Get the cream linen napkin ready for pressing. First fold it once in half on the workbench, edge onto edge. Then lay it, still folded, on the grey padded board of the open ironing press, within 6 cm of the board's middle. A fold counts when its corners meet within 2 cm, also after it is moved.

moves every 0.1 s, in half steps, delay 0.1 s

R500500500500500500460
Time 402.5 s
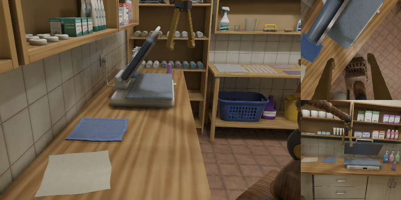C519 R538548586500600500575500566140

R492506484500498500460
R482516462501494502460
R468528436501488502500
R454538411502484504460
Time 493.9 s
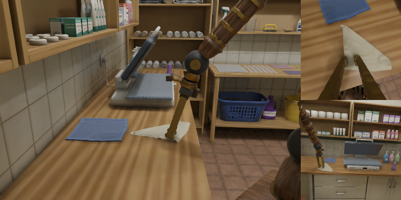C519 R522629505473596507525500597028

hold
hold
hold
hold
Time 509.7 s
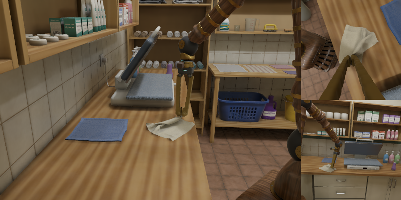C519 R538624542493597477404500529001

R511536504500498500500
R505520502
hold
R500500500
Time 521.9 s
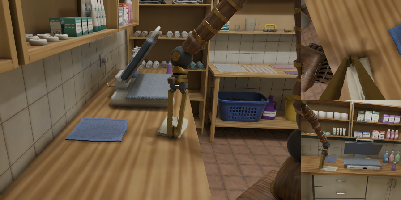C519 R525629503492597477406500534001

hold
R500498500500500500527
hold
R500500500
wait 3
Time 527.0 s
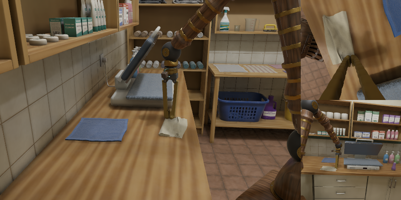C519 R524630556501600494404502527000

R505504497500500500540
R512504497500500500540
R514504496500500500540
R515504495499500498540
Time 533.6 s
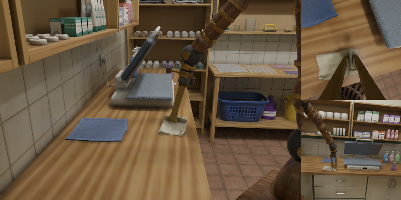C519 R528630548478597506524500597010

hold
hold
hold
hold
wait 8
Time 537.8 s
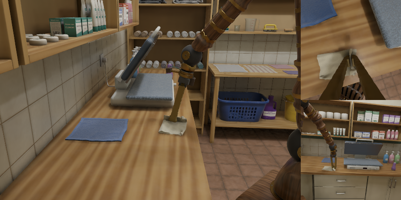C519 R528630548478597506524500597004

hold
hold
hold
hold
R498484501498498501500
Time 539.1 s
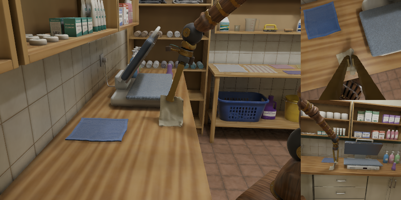C519 R522602557471596504517500599004

R460442570503490512500
R459446572503492512500
R461450569502492510500
R468460555502492510500
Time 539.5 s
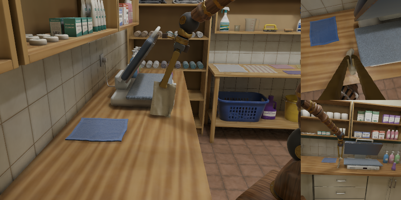C519 R514591571464593503510501599004

R479472536502496508500
R489486518
R496496506501500502500
hold
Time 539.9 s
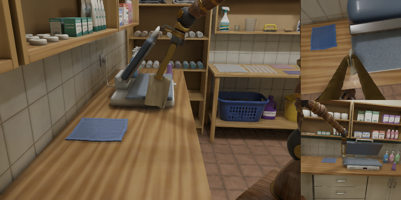C519 R509584579460592502506501600004

hold
hold
hold
hold
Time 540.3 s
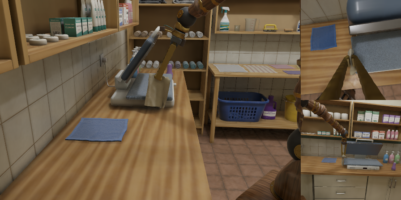C519 R509584579459591502506500600004

R500500504
R500506529
R500514557501500502500
R499520582
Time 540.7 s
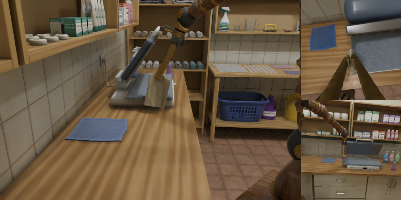C519 R509585583459591502506500600004

R498524596501500502500
R497526603501500502500
R497526603502500504500
R498526600
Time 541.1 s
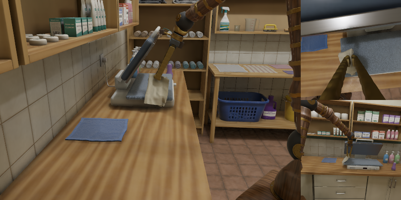C519 R508590604458591501506501600004

R498526596
R497526594503502501500
R498524589
R499524582
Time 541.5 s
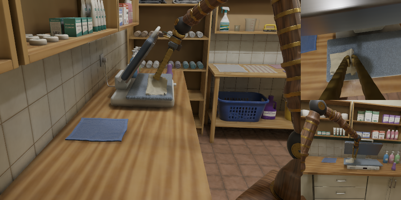C519 R507596625457590502506501600004

R497524579
R499524578
R498522576
R498522572
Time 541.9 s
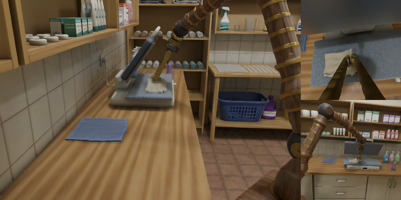C519 R507601640457590502506501600004

R500520566
R501516559
R500514553
R500512548
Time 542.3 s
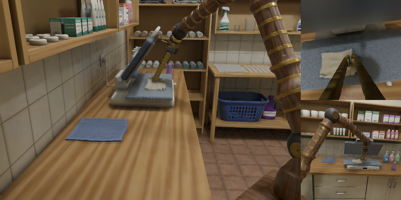C519 R507605655457590502506501600004

R501510544
R502510537
R502510532
R500504520
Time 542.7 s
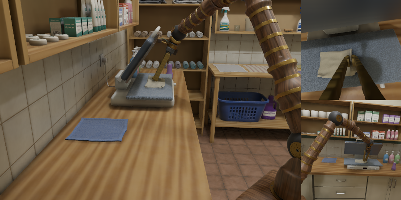C519 R507608664457590502506501600004

hold
R501502502
hold
hold
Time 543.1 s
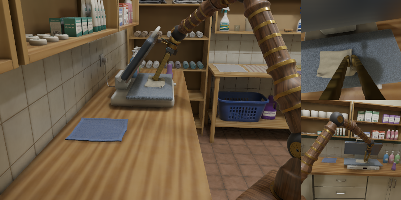C519 R507608667457590502506500600004

R499504498
R499506498
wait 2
R501506506500500500540
R501506513500500500540
R501504517501500502540
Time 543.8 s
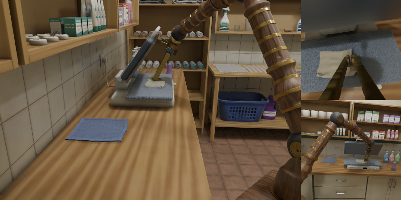C519 R507608668457590502506500600004

R501506517501500502540
R501506517500500500540
R501506517500500500540
R500506515502500499540
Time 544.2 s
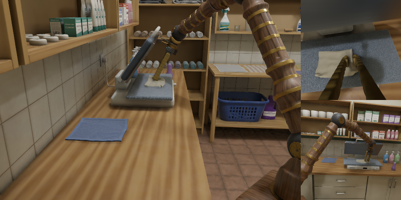C519 R507608672456590502506501600021

R501506511502500499533
R500500504
R500492500
R503476496
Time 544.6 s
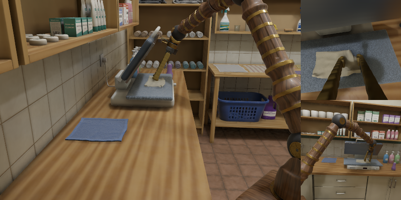C519 R507608674457590502506500600056

R509460496
R523450492
R535448486
R544456477499500498500
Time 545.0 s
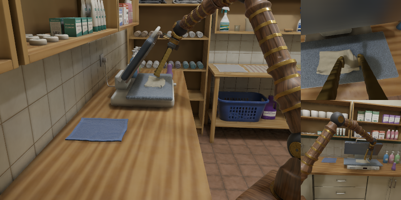C519 R512598672456590503506500600058

R547466474498500496500
R541476474500500496500
R530482479500500496500
R516492486
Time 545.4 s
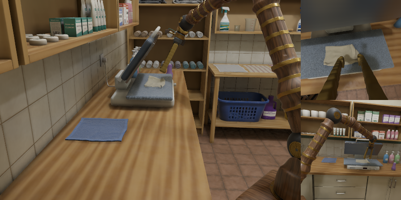C519 R520593667458591503507499600058

hold
hold
R500498500
hold
hold
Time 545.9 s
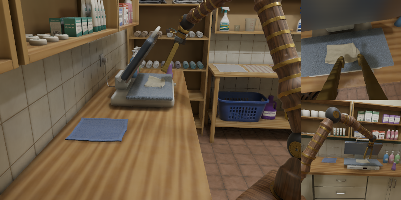C519 R521592666459591503507500600058

R485504478500500500484
R471510452
R461514435
R456518430
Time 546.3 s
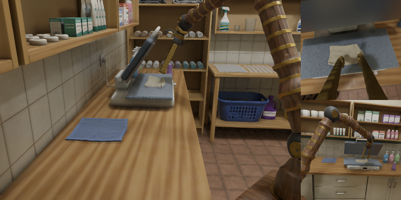C519 R517594660459591503507500600057

R453520427499498503500
R456518430
R466516441
R473514455498500501500
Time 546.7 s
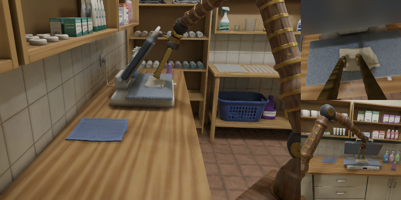C519 R507598643458591503506499600042

R486508475
hold
hold
hold
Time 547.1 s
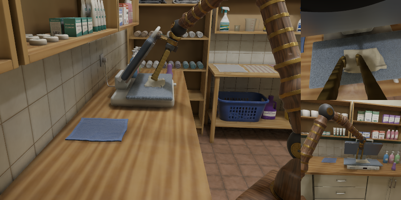C519 R505599640458591503506500600042

hold
R496524497500508500500
R496546495500514500500
R496548497500510500500
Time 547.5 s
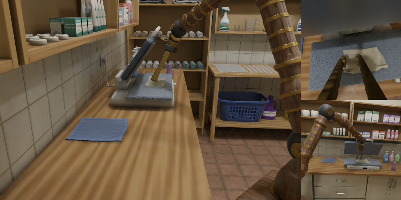C519 R505603639458591504510500599042

R500536500500506500500
R502520499
R502508499
hold
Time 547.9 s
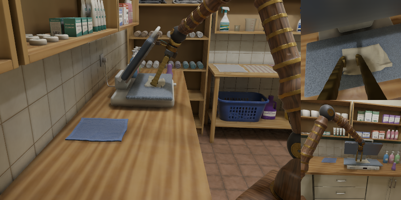C519 R504608639458591506514500599042

hold
R500508500500500500460
R500508500500500500490
R500508500500500500490
R500508500500498500490
hold
R500508500500500500490
R500508500500500500490
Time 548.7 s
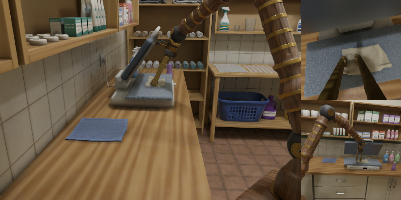C519 R504608639458591506514500599033

R500508500500500500490
R500508500500500500490
R499508498500500500490
R501508497500500500490
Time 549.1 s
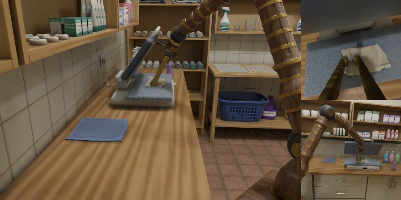C519 R504608639458591506514500599023

R502508499500500500490
R500508500500500500491
R500508500500500500493
R500508500500500500495
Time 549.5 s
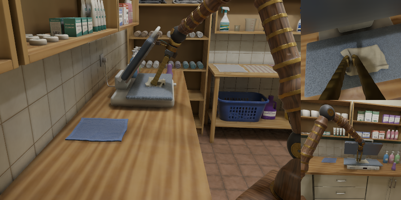C519 R504608639458591506514500599005

hold
hold
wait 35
R501492493
R500478482
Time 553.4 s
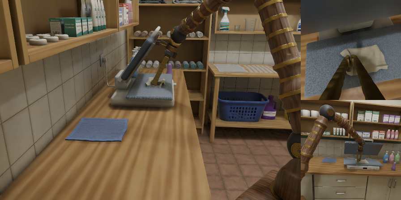C519 R505608639458591506514501599002

R501468464500498500500
R503466446
R504466437500498500500
R503470435
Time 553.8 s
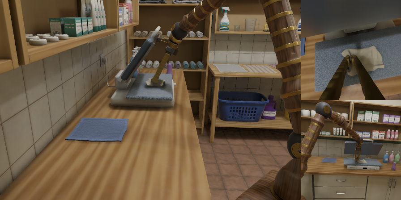C519 R505601628458591506513500599002

R502472444500498500500
R502478453
R501488473
R500494491
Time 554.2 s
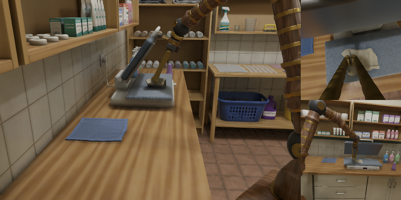C519 R506596619458590506513499599002

R500500500497498499500
R500500500
hold
hold
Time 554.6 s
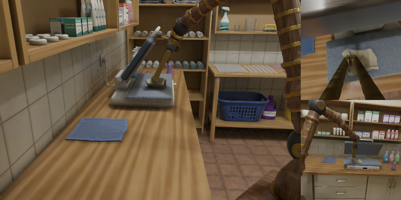C519 R506596618458591505512500599002

hold
hold
R502488477
R504474452
R506464438500498500500
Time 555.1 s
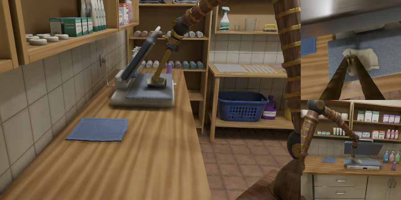C519 R506595615458591505512500599002

R506464433500496500500
R505464431
R505464431500498500500
R505466431
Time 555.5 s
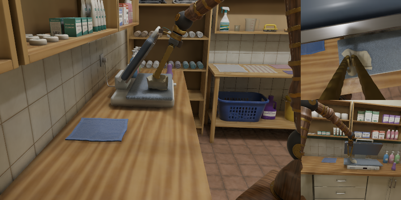C519 R507587601458591505510500599002

R504468432498496501500
R504470432
R501474431
R499476432497498499500
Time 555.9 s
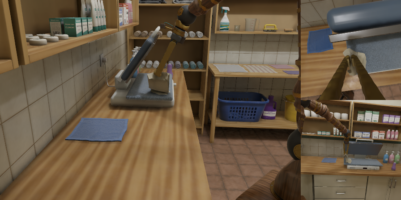C519 R508581586458590504509499600002

R499476432
R499480432497496499500
R497482433
R497484442
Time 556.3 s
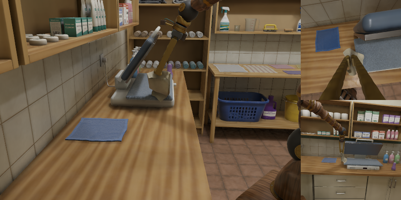C519 R508576569458591503507500600002

R497486451500498500500
R500494471
R499498489498498501500
R500498500
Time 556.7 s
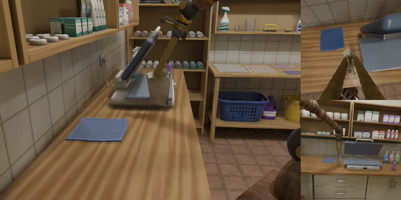C519 R508574562458591503506500600002

hold
hold
hold
hold
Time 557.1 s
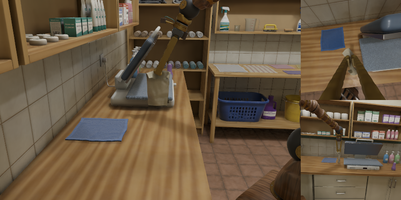C519 R508574563458591502506500600002

hold
hold
hold
hold
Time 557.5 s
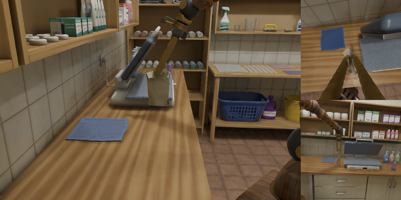C519 R508574563458591502506500600002

hold
hold
hold
hold
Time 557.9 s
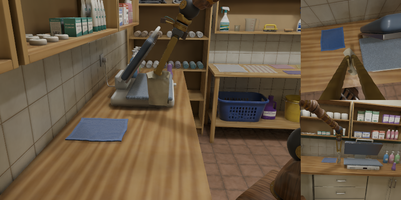C519 R508574563458591502506500600002

hold
hold
hold
hold
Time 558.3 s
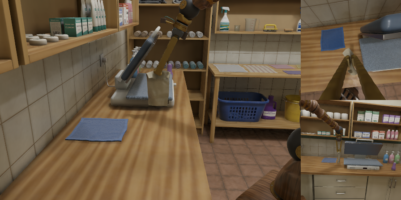C519 R508574563458591502506500600002

hold
hold
hold
hold
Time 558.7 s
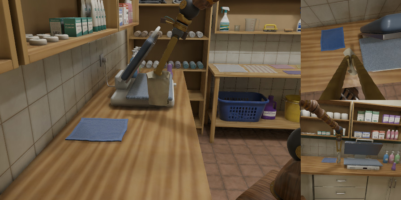C519 R508574563458591502506500600002

R507486523501500502500
R515474551500500504500
R520466572500500504500
R523466587501500506500
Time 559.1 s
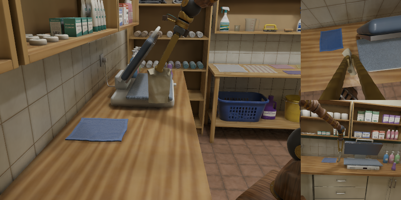C519 R511569572456590502506501600002

R521470598
R519478606502502504500
R515488612
R514496615
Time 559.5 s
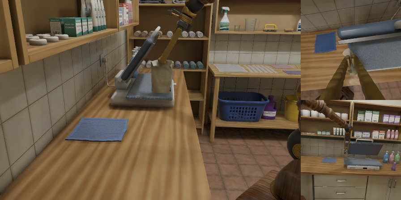C519 R514564595453588502506501600002

R511500614
R509502615503500501500
R510502617
R511500618
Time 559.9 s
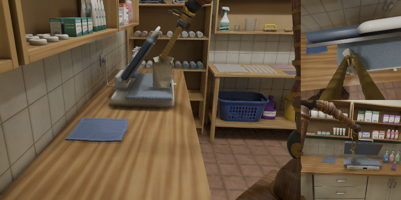C519 R516564617452588502505501600002

R509500615
R507500614503502501500
R508500611
R507502609
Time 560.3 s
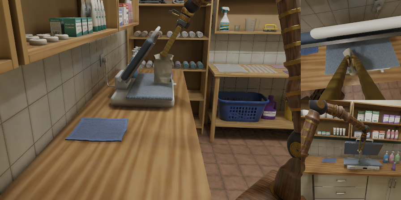C519 R518564642452588502506501600002

R505502606
R503502602
R504500598
R503502596
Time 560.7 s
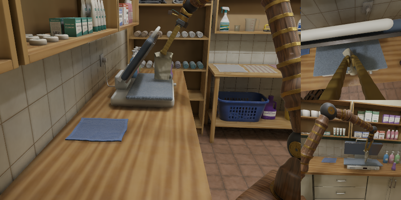C519 R519564667452588502506501600002

R502502594
R500502590502500499500
R500502590
R500506586
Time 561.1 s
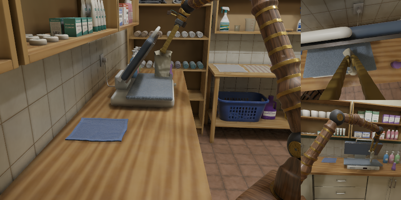C519 R519565687453588502505501600002

R497516559
R489528527
R487532491502502499500
R487532462
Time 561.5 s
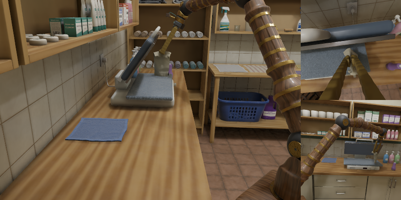C519 R518570695453588502506501600002

R487530449
R488532446
R487534444
R486534441
